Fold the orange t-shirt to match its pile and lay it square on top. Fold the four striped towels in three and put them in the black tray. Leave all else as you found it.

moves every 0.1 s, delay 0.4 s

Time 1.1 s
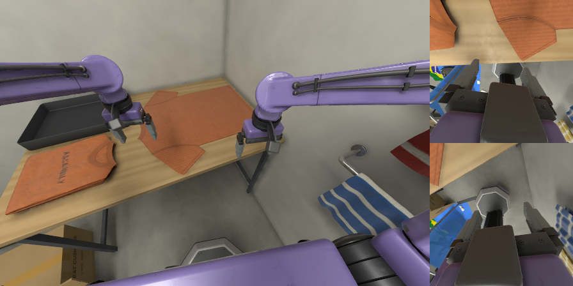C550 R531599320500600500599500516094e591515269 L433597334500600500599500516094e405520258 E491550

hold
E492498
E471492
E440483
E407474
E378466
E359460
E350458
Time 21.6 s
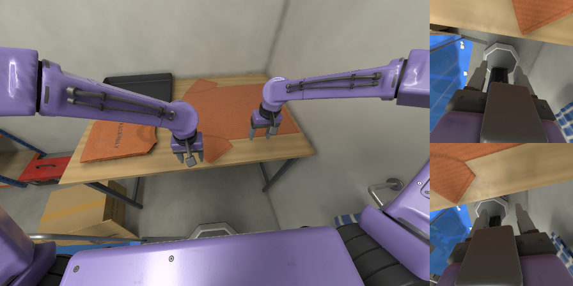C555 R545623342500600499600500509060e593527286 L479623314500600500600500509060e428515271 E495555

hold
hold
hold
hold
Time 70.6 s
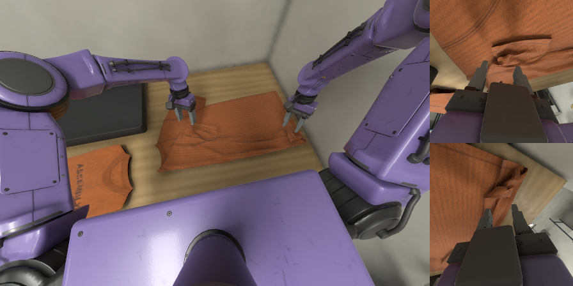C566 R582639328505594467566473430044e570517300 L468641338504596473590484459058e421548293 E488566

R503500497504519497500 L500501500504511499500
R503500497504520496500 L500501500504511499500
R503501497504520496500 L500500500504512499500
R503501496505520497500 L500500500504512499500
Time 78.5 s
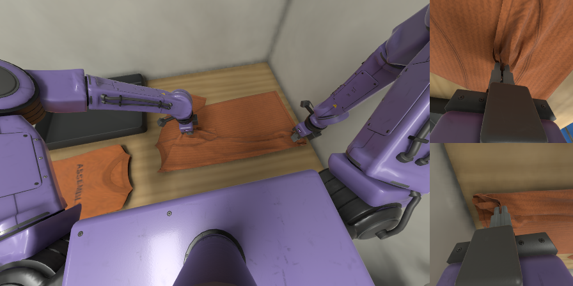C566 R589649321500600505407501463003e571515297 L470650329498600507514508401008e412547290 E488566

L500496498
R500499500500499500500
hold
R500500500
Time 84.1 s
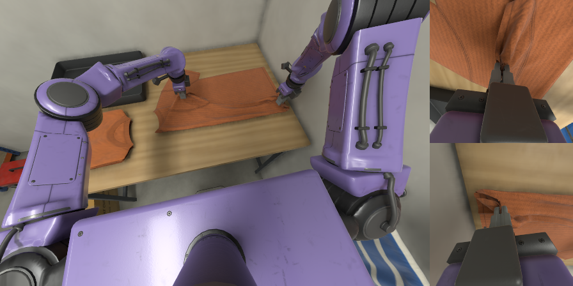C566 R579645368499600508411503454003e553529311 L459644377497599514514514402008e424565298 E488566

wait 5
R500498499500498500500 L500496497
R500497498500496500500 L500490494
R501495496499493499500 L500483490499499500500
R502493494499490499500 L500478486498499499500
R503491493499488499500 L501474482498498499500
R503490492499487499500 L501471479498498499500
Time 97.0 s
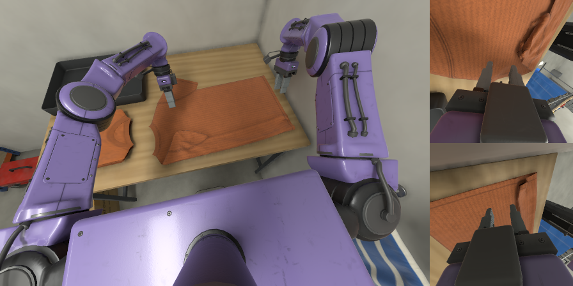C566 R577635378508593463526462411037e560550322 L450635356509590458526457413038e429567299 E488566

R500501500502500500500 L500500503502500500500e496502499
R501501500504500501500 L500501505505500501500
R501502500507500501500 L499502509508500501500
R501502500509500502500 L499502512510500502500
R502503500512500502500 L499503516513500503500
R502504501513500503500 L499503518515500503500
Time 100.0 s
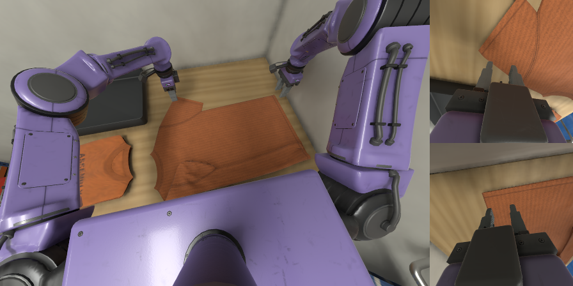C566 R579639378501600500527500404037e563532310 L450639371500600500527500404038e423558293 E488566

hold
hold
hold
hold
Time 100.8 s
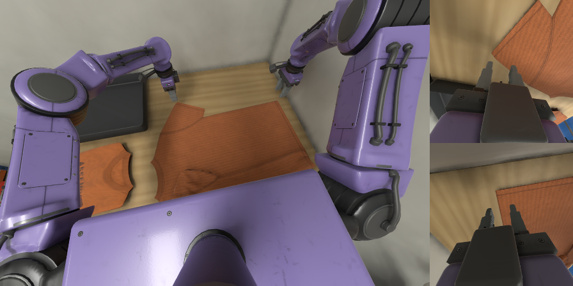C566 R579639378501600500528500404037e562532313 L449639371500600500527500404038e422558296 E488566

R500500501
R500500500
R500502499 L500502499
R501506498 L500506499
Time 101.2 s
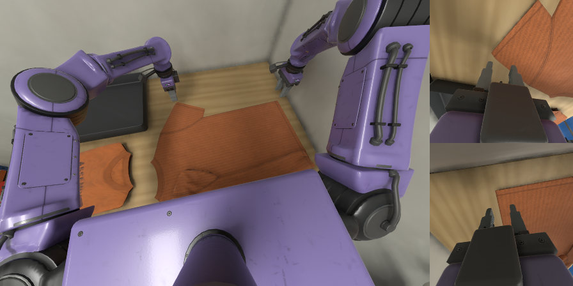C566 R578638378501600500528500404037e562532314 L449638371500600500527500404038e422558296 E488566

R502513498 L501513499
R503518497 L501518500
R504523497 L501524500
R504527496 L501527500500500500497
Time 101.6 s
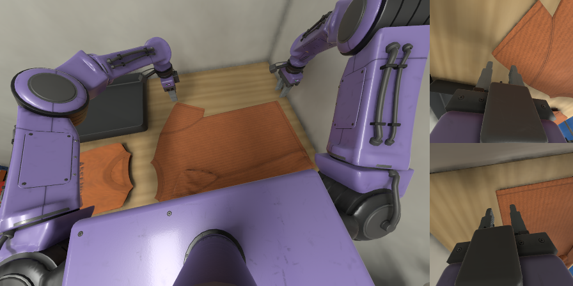C566 R579639378501600500528500404037e562532314 L449639371500600500527500404038e422558296 E488566

R504527496500501500500 L501527499
R504525496 L501525499
R503520497 L501520500
R502514497 L501515499
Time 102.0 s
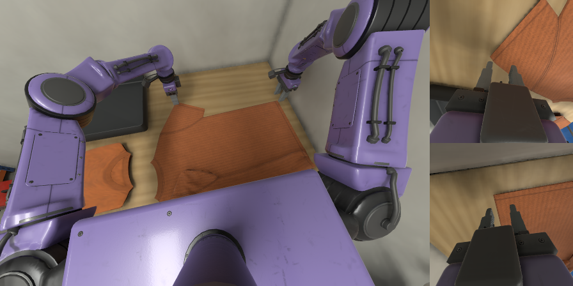C566 R580646377501600500528500404037e563535315 L450646371500600500528500404036e423561297 E488566

R501508498 L501508500
hold
R500501499
hold
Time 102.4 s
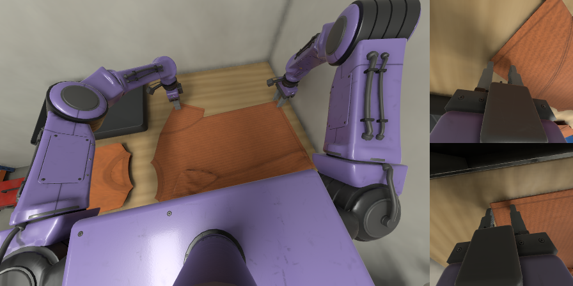C566 R581656375501600500527500404037e564541318 L450656371500600500527499404035e425567298 E488566

L500500500500501500500
hold
hold
hold
hold
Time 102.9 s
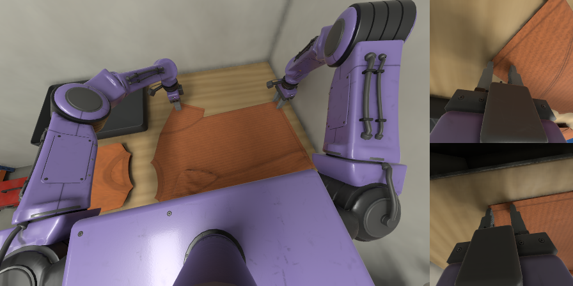C566 R581657375501600500527500404037e564542319 L450656371500600500527500404035e425568298 E488566

hold
R500501500 L500501499
R500502500 L500502499
R500503500 L499503500
L499503500
R500502500500500501497 L500503500
R500502500500500501496 L500503500
R500503500500500500500 L500503500
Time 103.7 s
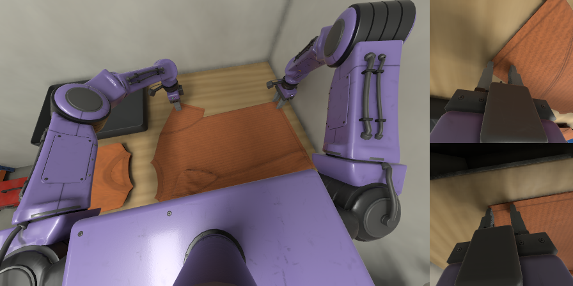C566 R581657375501600500527500404037e564542319 L450657371500600500527500404035e425568298 E488566

R500503500500500500503 L500503500
hold
hold
L500503500
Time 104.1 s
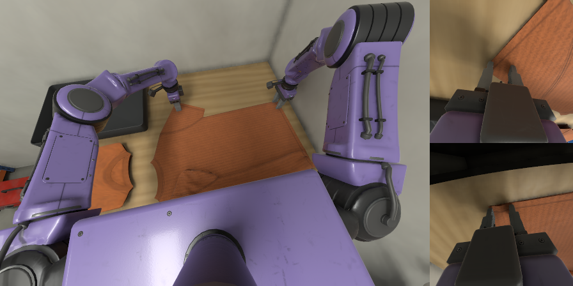C566 R581658375500600500527500404033e565543319 L450658371500600500527500404035e426569298 E488566

hold
hold
hold
hold
R500502500500500500493 L500503500500500501494
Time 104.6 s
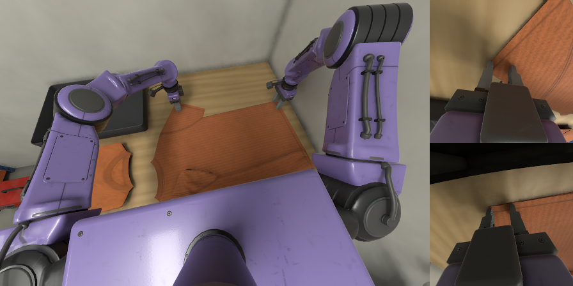C566 R581658375500600500527500404036e565543320 L450658371500600500527500404035e426569299 E488566

R500502499 L500503499
R500503498500500500495 L501503498500500500490
R500503498 L501503497
R501502497500500500495 L501503497499500500495
R501502497 L501503496
R501503497500500500494 L501504497499500500495
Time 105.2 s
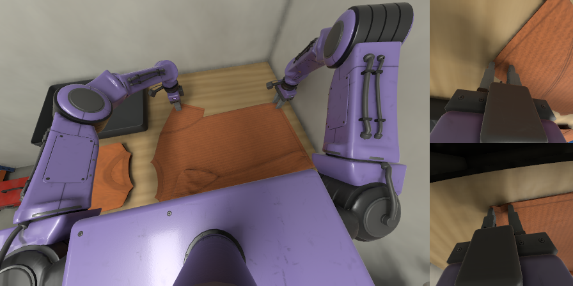C566 R581658375500600500527500404025e565543320 L450658371500600500527500404025e426569299 E488566

R501503497 L501504496
R501503497500500500496 L501503497500500500495
R501503497 L501503496
R501503497500500500497 L501504497499500500496
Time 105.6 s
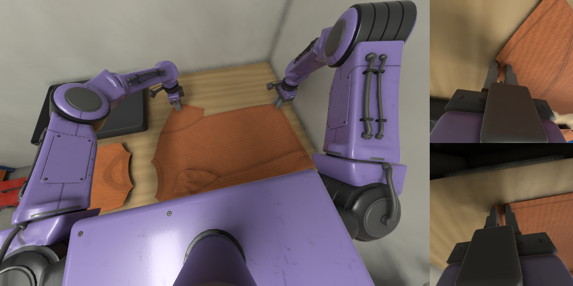C566 R582658374500600500527500404014e565542319 L451658370500600500527500404015e425568298 E488566

R501502497 L501504497
R501503497 L501503497
R501503497 L501503496
R501503497
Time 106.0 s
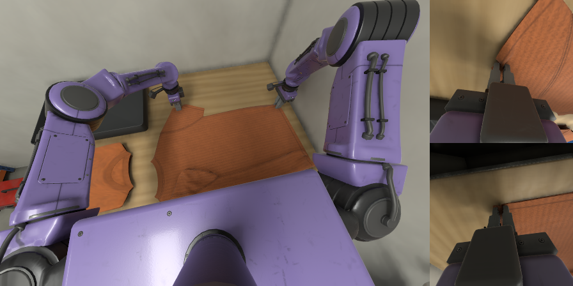C566 R582658373500600500527500404006e565541319 L451658369500600501527501404005e424567298 E488566

R501502497 L500503497
hold
R501503499
hold
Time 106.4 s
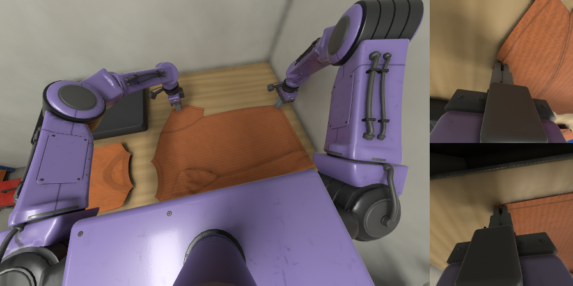C566 R582658372500600501527501404006e565540318 L451658368500600500527500404005e424566298 E488566

hold
R501502499 L501499498500500500500
R501500498501500501500 L501494497501500500500
R501497497502500501500 L502487495502500501500
R501494496504500501500 L502479494503500501500
R502491495505500501500 L503473491503500501500
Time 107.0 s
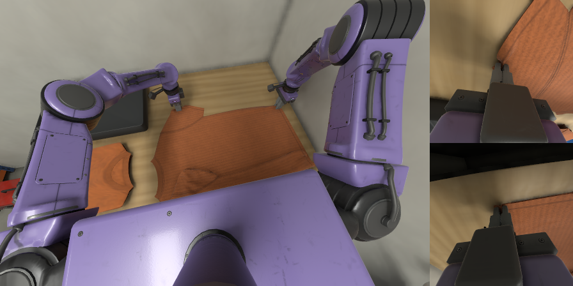C566 R582658372500600501527501404006e566540318 L451658368500600500527500404005e423565298 E488566

R502490494506501501500 L503470489504500501500
R502489494506501501500 L503470487504500501500
R502490494506500502500 L504471486504500501500
R502490494506500502500 L505471484503500500500
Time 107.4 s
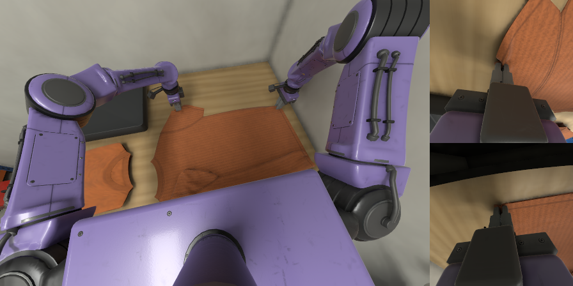C566 R582656370499600504527504404006e567537316 L452652365499600503527503404005e421557296 E488566

R502491493506500501500 L505471483503500500500e491472485
R502491493506500501500 L505472481503500501500e491473484
R501492493505500501500 L505473479503500501500
R501492493505500501500 L506475478504500501500
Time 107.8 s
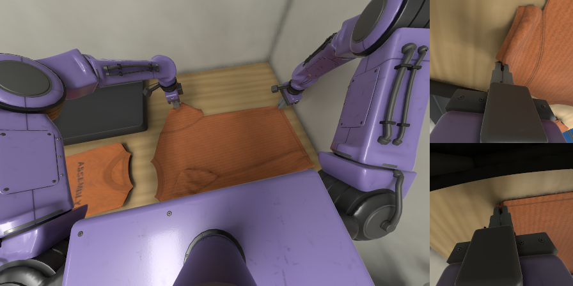C566 R583653368497599512526512404006e571531312 L454641361498600509527509404005e418545291 E488566

R502493493506500501500 L507476477503500501500
R503494493506500501500 L507479477503500501500
R502496492506500501500 L506482476503500501500
R502496492505500501500 L507484475
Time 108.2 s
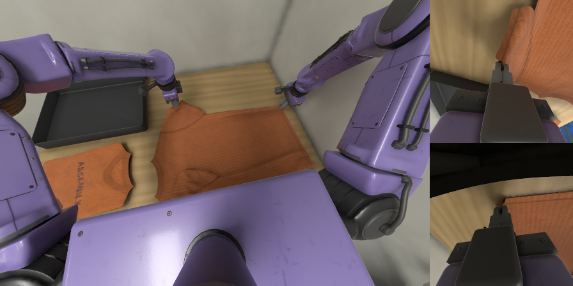C566 R584650366496598519526519405006e575527308 L455631353497599513527513405005e416534285 E488566

R502496491505500502500 L507485473502500500500
R503496491505500502500 L508486472502500500500e497483481
R503497491506500501500 L508487471502500500500
R503497490506500501500 L508488470502500501500
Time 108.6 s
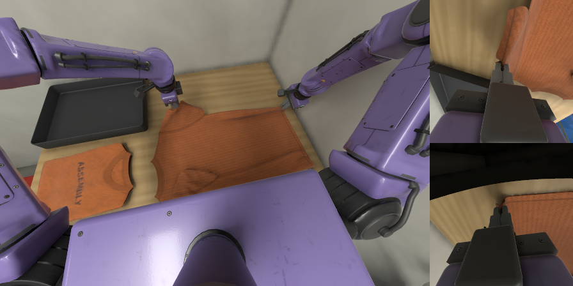C566 R584648363495597525526526407006e578524304 L458624346496598517526518405005e415527279 E488566

R502497490506500501500 L508489469
R502498491505500501500 L508492471501500500500
R502499492504500501500 L508494473501500500500
R502500494503500501500 L505496479
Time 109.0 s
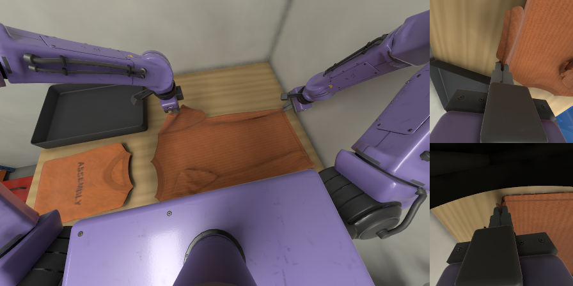C566 R586646360493594533525534409006e587522298 L461618334496598521526521406005e415518270 E488566

R501500495503500501500 L504498485501500500500
L502499492
hold
hold
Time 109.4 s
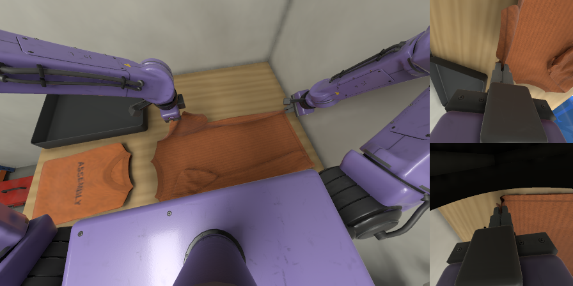C566 R586645356491592539525540412006e593522293 L464615324495597523526523406005e416513264 E488566

hold
hold
hold
R500500502 L500499502 B498500500
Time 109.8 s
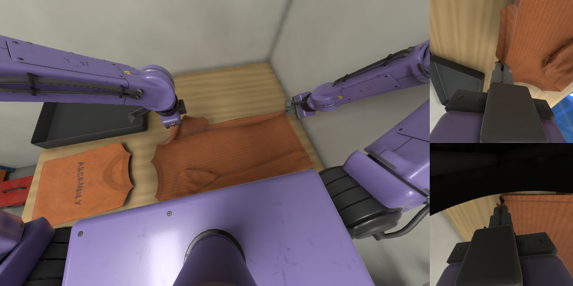C566 R587645356490591541524542413006e595522292 L465614321495597524526524407005e416512262 E488566

R499500504 L499499504 B496500500
R498499506 L499500506 B494500500
R498499509 L498500508e498505506 B492500500
R498499512 L497500511e497506507 B489500500
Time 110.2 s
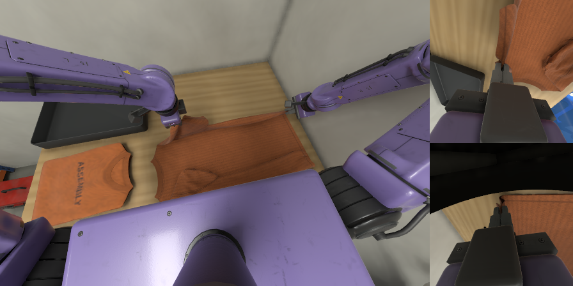C566 R587645355490591541524542413006e595522292 L465614321495597524526524407005e417512262 E488566

R497500513 L497500513e498506508 B487500500
R497500514 L497499515e499505508 B486500499
R497499515 L497499515e500506508 B485500499
R497500516 L497500517 B485500499
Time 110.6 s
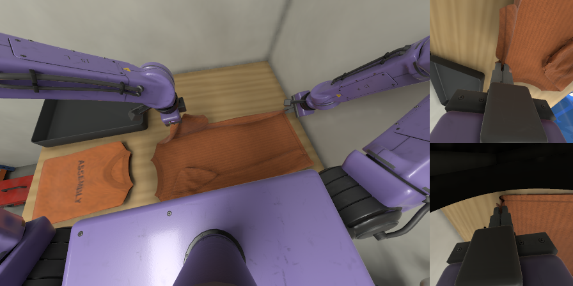C566 R586645358490591541524542412006e594523293 L464614323495597523526524407005e416513263 E488566

R496500517 L496500517 B485500500
R496499517 L496500516 B485500500
R496499516 L496500515 B486500500
R497499513 L497500513 B487500500
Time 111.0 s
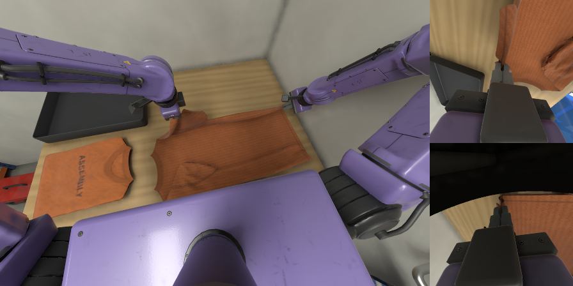C566 R585646363491591541524542412006e591524297 L463614328495597523526524406005e415515266 E488566

R498500512 L497500512 B489500500
R498500510 L498500510 B491500500
R498500508 L498500508 B494500500
R499500505 L499500505 B496500500
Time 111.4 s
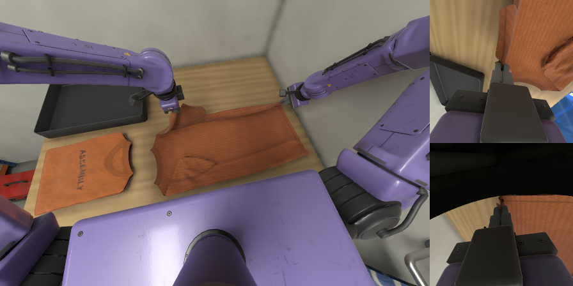C566 R584645369490591541524542412006e588525300 L462614334495597523526524406005e415517269 E488566

R499500503
hold
hold
L500500501
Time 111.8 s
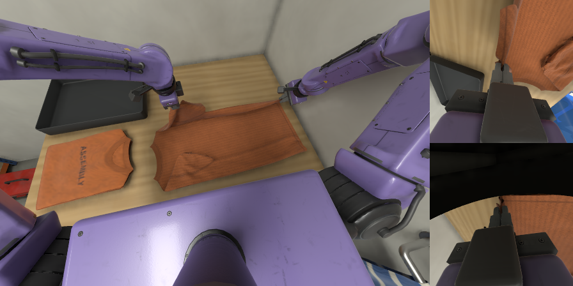C566 R583645373490591541524542413006e586527303 L461614339495597523526524406005e415519271 E488566

hold
hold
hold
hold
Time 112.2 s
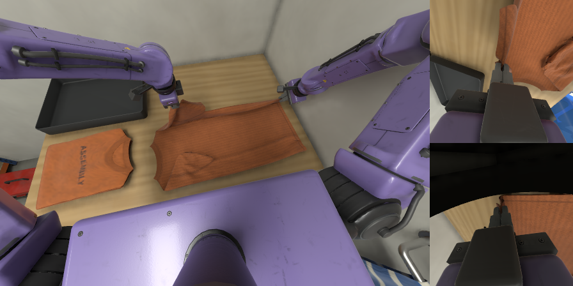C566 R583645374490591541524542413006e586527303 L461614339495597524526524407005e416519271 E488566

hold
R500500499501500500500 L501500495
R500500498502500500500 L502501490
R501500497503500501500 L504503483501500500500
R501499496504500501500 L506505477
R502500495506500501500 L508507472501500501500
R502501494506500501500 L508509469501500501500
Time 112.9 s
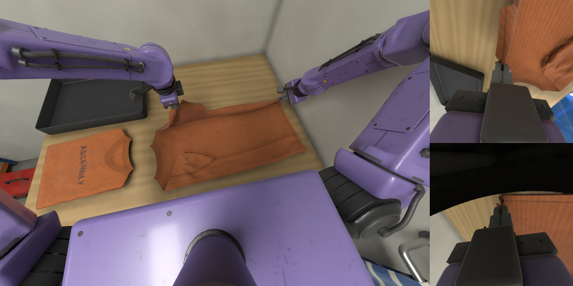C566 R583645373490590542524543413006e587527302 L461614337495597524526524407005e416518270 E488566

R502501494507500501500 L508512469502500501500
R501501494507500501500 L508514470e511491492
R501501494507500501500 L507516471501500500500e512493495
R501502495506500502500 L507517472e514495497
